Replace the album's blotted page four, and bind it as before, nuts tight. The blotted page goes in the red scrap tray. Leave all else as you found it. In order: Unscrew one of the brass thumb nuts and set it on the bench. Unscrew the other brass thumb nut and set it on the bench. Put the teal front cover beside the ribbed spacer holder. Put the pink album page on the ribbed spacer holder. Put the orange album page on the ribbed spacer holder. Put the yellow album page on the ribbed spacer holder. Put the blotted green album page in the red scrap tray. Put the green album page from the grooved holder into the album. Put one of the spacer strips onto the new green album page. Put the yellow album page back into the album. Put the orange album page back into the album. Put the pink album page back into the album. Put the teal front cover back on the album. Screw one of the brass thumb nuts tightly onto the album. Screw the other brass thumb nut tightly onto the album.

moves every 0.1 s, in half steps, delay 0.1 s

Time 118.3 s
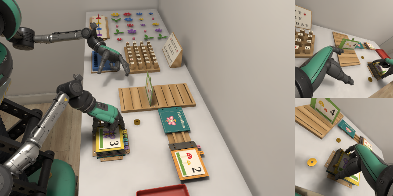C539 R470673421501600500599499516060t515496625i515596625m506545562r490542556l478542551e414637337 L468661494507549413402488486096t515512623i524394624m506394625r490459566l478460559e357649545

R496502499t501500500i501501500m500499501r500499501
Rt500499500i501501500
Rt501499500i501501501
Rt500498500i500500501
Rt500497499i500504499m500500502r500500501l500499501
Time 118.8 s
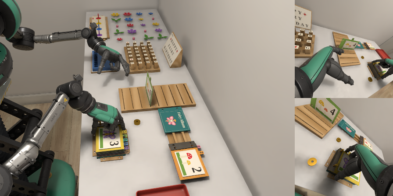C539 R469673420500600500599500516064t516494625i516601625m506544563r490541557l478542551e414637337 L468661494507549413402488486096t515512623i524394624m506394625r490459566l478460559e357649545

Rt500496499i500505499m500499506r500498503l500499503
Rt500496499i500505498m500500506r500499506l500499503
Rt500497499m500500506r500500504l501499506
Rt500498499i500501500m500500505r500500503l500500504
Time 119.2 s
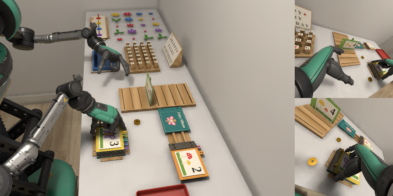C539 R469673420500600500599500516070t516490624i516606623m506544569r490540561l478540554e414637337 L468661494507549413402489486096t515512623i524394624m506394625r490459566l478460559e357649545

Rm500500504r500500502l500500503
Rm500500503r500500502l500500502
Rr500500502
Ri500499500r500500502
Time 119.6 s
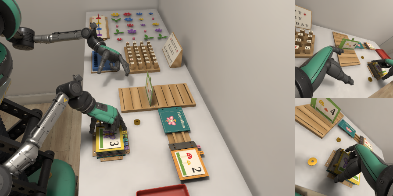C539 R469673420500600500599500516072t516488623i516606624m506544574r490540564l478540558e414637337 L468661494507549413402489486096t515512623i524394624m506394625r490459566l478460559e357649545

Rl501500501
Rr500500501
Rl500499501
hold
hold
hold
hold
Rl501500500
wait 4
R500496500
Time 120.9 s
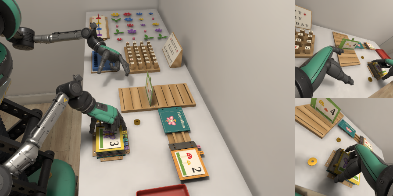C539 R469673420500600500599500516072t516488623i516605623m506544574r490540566l479539560e414637337 L468661494507549413402489486096t515512623i524394624m506394625r490459566l478460559e357649545

R500482500
R501464498e513486498
R502458494e514482496
R503462491499500502500
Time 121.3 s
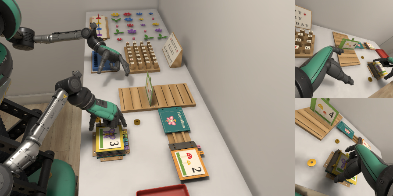C539 R470667420501600500599499515072t516488623i516605623m506544574r490540566l479539560e416635337 L468661494507549413402488486096t515512623i524394624m506394625r490459566l478460559e357649545

R501476492
R499490497
hold
hold
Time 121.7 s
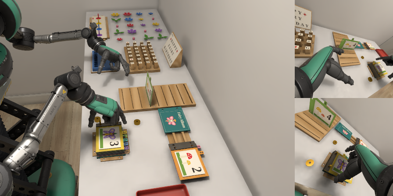C539 R470664419500600500599500516072t516488623i516605623m506544574r490540566l479539560e416634336 L468661494507549413402489486096t515512623i524394624m506394625r490459566l478460559e357649545

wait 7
R499504502
R498522512
R496542524501502498500
R495542520
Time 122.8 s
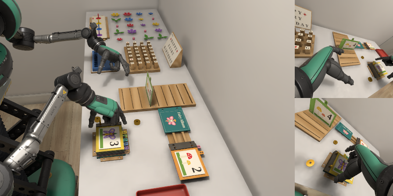C539 R469667421500600500599500515072t516488623i516605623m506544574r490540566l479539560e416636338 L468661494507549413402489486096t515512623i524394624m506394625r490459566l478460559e357649545

R497532508
R499516502
hold
R500500500
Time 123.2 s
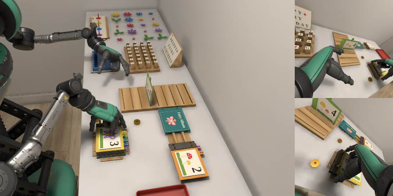C539 R469673423501600500599499515072t516488623i516605623m506544574r490540566l479539560e415638339 L468661494507549413402489486096t515512623i524394624m506394625r490459566l478460559e357649545

Rt499508502i499491502
Rt499511502i499488502
hold
Ri500498501
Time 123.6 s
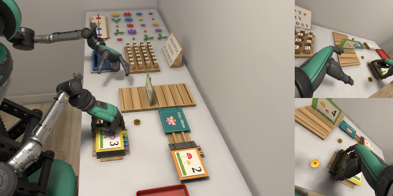C539 R469673423501600500599499515061t515496624i515599625m506544574r490540566l479539560e415638339 L468661494507549413402488486096t515512623i524394624m506394625r490459566l478460559e357649545

Rt500508501i500489502
Rt501524502i501472502m500500497r500501498l500500498
Rt502539499i503456498r500500497l500500497
Rt502543498i503454497m500500497l501500497
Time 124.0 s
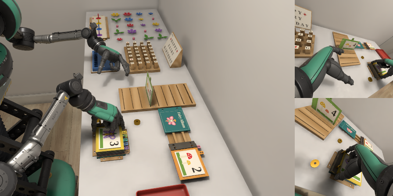C539 R469673423501600500599499515059t515497625i515598625m506544572r490540564l479539558e415638339 L468661494507549413402488486096t515512623i524394624m506394625r490459566l478460559e357649545

Rt502543497i503454496m500500497r500500497l501500497
Rm500500497r500500497
Rm500500497l500500498
R498494499m500500497r500500497l500500498
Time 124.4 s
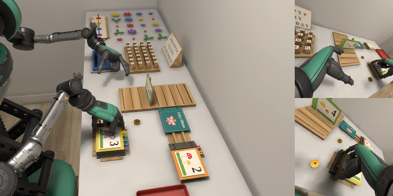C539 R469673423501600500599499515058t515498625i514598625m506544568r491540561l479539555e415638339 L468661494507549413402488486096t515512623i524394624m506394625r490459566l478460559e357649545

R498490499
R500490500m500500497r499501497l500501498
R500494500
Rm500500497l500501498
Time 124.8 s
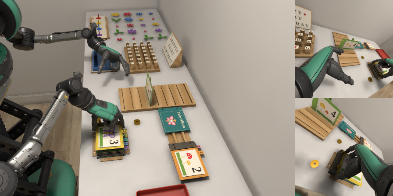C539 R469672423501600500599499515058t515498625i514598625m506544565r490540558l479540553e415638339 L468661494507549413402488486096t515512623i524394624m506394625r490459566l478460559e357649545

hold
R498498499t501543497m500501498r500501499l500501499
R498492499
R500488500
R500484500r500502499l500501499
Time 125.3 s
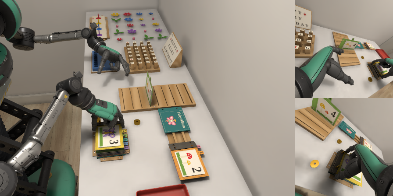C539 R469671423501600500599499515059t515498625i514598625m506545563r490541557l478541551e416637339 L468661494507549413402488486096t515512623i524394624m506394625r490459566l478460559e357649545

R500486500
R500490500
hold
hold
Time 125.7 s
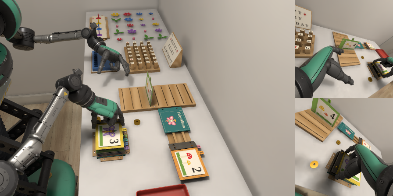C539 R469669423501600500599499515059t515497625i514597625m506545563r490543556l478542550e416637339 L468661494507549413402489486096t515512623i524394624m506394625r490459566l478460559e357649545

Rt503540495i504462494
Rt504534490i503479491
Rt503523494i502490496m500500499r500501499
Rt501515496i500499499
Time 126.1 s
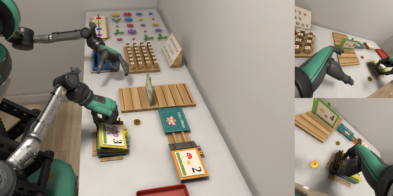C539 R469667423502600501599498515023t515516625i516563623m506545563r490543556l478542550e416637339 L467660494507549413402489486096t515512623i524394624m506394625r490459566l478460559e357649545

Rt501509499i499506502
Rt501508499i499508502
Rt501506500i499510503m500500501r500499501
Rt501505500i499511503m500500502l500500501
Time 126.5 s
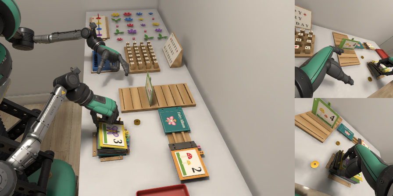C539 R469667423502600501599498515026t514513624i516563622m506545562r490544555l478542550e416637339 L468660494507549413402489486096t515512623i524394624m506394625r490459566l478460559e357649545

Rt501502500i499512503m500500503r500499502
R505512498500502500500t501492501i499522503m500499506r500497503l500499503
R503510499499502497500t501481499i500528501m500499509r500497506l501497505
R503506499t501482499i500526499m500500506r500499505l501498504
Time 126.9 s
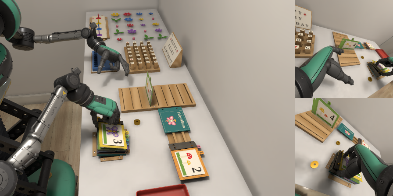C539 R469669423503600501599497514044t515505625i515583627m506544567r490541558l478541552e416637339 L468661494507549413402489486096t515512623i524394624m506394625r490459566l478460559e357649545

R500502500501500498500t500483497i500518497m500500506r500500504
R498502499501500496500t500492498r500500502l500500502
R498502499501500496500t500498499i500503499r500500502
R500502500501500496500r500500502l500500502
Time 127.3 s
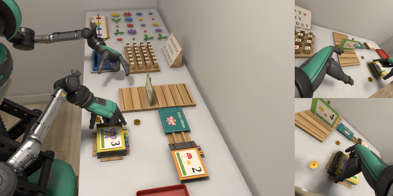C539 R469669423505600501599495514073t515487623i515605624m506544574r490540563l479540556e415637338 L468661494507549413402489486096t515512623i524394624m506394625r490459566l478460559e357649545

R500502500499500496500r500500502l500500502
R498502499499500496500r500500502
R497502501501500496500
R498500499501500496500l501500501
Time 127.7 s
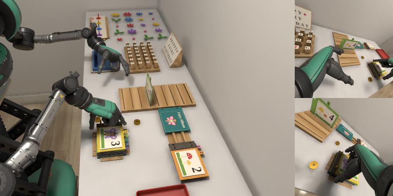C539 R469670423508600501599492514071t515488623i515604624m506544574r490540565l478539559e414638338 L468661494507549413402489486096t515512623i524394624m506394625r490459566l478460559e357649545

R498500499499500496500
R500502500499500496500
R500502500501500496500
R500502500501500496500
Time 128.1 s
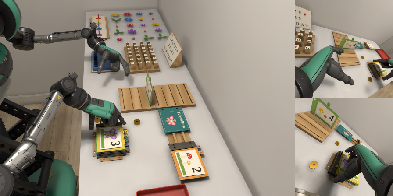C539 R469670423511599501598489514071t515488623i515604624m506544574r490540566l479539559e413638337 L468661494507549413402489486096t515512623i524394624m506394625r490459566l478460559e357649545

hold
hold
hold
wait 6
R499484497499500502500
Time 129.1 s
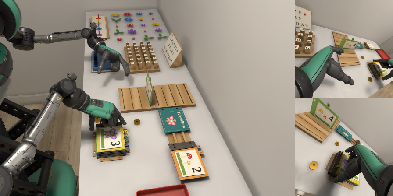C539 R469670423512599502598488514071t515488623i515604624m506544574r490540566l479539559e413638337 L468661494507549413402489486096t515512623i524394624m506394625r490459566l478460559e357649545

R503470492498500506500
R506468483497500514500e517476495
R508476477496500522500
R505486485498500516500
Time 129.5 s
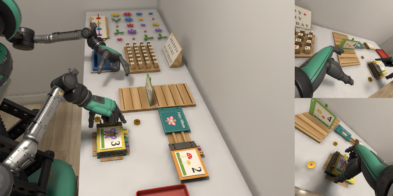C539 R470665420505600500599495514071t515488623i515604624m506544574r490540566l479539559e415635337 L468661494507549413402489486096t515512623i524394624m506394625r490459566l478460559e357649545

hold
hold
hold
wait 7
R500522513
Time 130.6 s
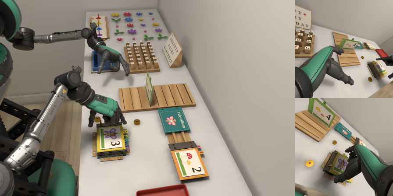C539 R470664419500600500599500514071t515488623i515604624m506544574r490540566l479539559e416634337 L468661494507549413402489486096t515512623i524394624m506394625r490459566l478460559e357649545

R500544525501498498500
R499544521
R499530508
R497516501
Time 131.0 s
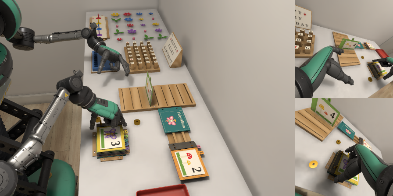C539 R470672423501600500599499515071t515488623i515604624m506544574r490540566l479539559e416637339 L468661494507549413402488486096t515512623i524394624m506394625r490459566l478460559e357649545

hold
R500500500
Rt500509502i500497501
Rt500511502i500492501
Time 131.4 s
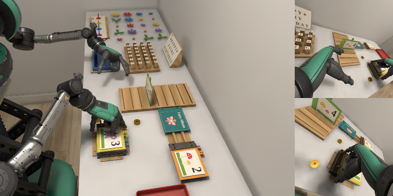C539 R470673423501600500599499515069t515489623i515603624m506544574r490540566l479539559e415638339 L468661494507549413402489486096t515512623i524394624m506394625r490459566l478460559e357649545

Rt500510501i500490501
Rt500504500i500501499
Rt500516502i500488502m500500499r500500499l500500499
Rt501531501i501471503m500500497r500500497l500500497
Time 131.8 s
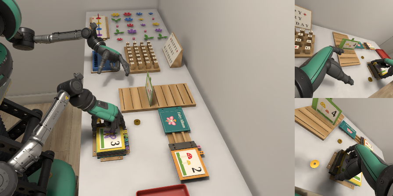C539 R470673423501600500599499515060t515497624i515601625m506544574r490540566l479539559e415638339 L468661494507549413402489486096t515512623i524394624m506394625r490459566l478460559e357649545

Rt502543498i503456501
Rm500500497r500500497
Rt502544496i502455499m500500497r500500497l501500498
R500494500m500500497l501501498
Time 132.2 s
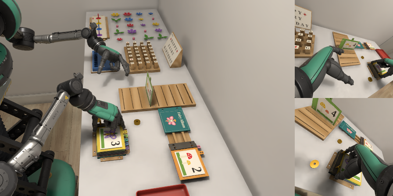C539 R470673423501600500599499515059t515498625i516598626m506544571r490540562l479539556e415638339 L468661494507549413402489486096t515512623i524394624m506394625r490459566l478460559e357649545

R500488500t502545495m500500497r500500497l500501498
Rm500500497r500500497l500500498
R500496500
Ri503456499m500500497r499501498l500501498
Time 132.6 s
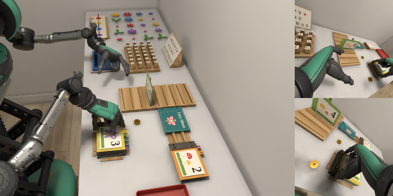C539 R470671423501600500599499515058t515498625i514599626m506544567r491540559l479540553e416637339 L468661494507549413402489486096t515512623i524394624m506394625r490459566l478460559e357649545

hold
Rm500500497r499501498l500501498
R500498500
R500492500
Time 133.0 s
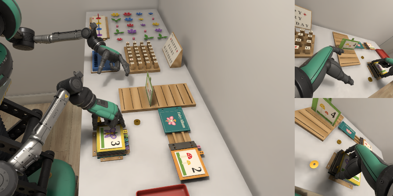C539 R470671423501600500599499515058t515498625i514599626m506544563r490541557l478541551e416637339 L468661494507549413402489486096t515512623i524394624m506394625r490459566l478460559e357649545

R500484500m500501499r500502499l500501499
R500480500
R500482500
R500488500
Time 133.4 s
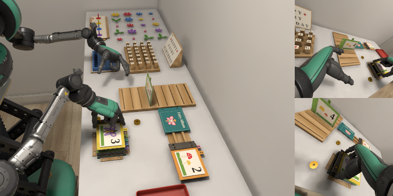C539 R470668423501600500599499515058t515498625i515599626m506545562r490543556l478542551e417637339 L468661494507549413402489486096t515512623i524394624m506394625r490459566l478460559e357649545

hold
hold
hold
R500492500
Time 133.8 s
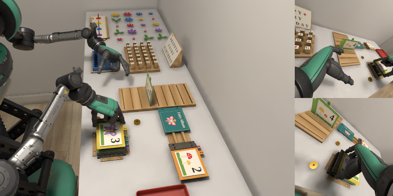C539 R470667423501600500599499515058t515498625i515599626m506545562r490543556l478542550e417636340 L468661494507549413402489486096t515512623i524394624m506394625r490459566l478460559e357649545

R500486500
R500482500
R500484500
R500490500
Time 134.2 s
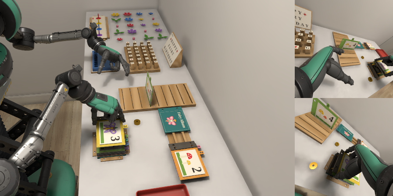C539 R470665423501600500599499515058t515498625i515599626m506545562r490543556l478542550e418636340 L468661494507549413402489486096t515512623i524394624m506394625r490459566l478460559e357649545

hold
hold
hold
R524494487500498500500
R549492475498496499500
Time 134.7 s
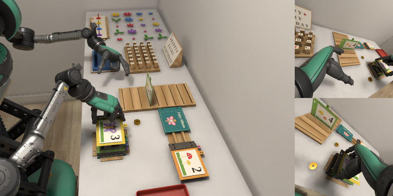C539 R470664423501600500599499515058t515498625i515599626m506545562r490543556l478542550e418636340 L468661494507549413402489486096t515512623i524394624m506394625r490459566l478460559e357649545

R565494466498496499500e505478487
R570498463499496497500
R573500462499494497500
R573500460497494497500t501543496
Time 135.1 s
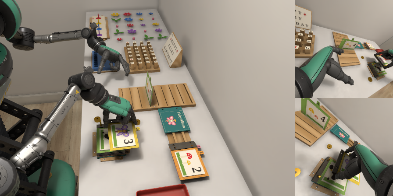C539 R483663416501600499598499518058t515498625i515599626m506545562r490543556l478542550e419632338 L468661494507549413402489486096t515512623i524394624m506394625r490459566l478460559e357649545

R573502460497496497500
R573504460499496497500
R575506463499496497500
R575506461497496497500
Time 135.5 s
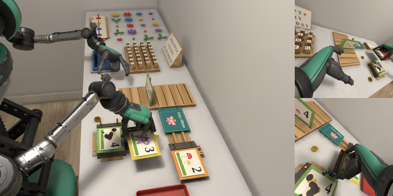C539 R501664407503600497597498522058t515498625i515599626m506545562r490543556l478542550e421630339 L468661494507549413402489485096t515512623i524394624m506394625r490459566l478460559e357649545

R575504461497494497500
R573504460497494497500
R573504460499496497500
R575506463499496497500
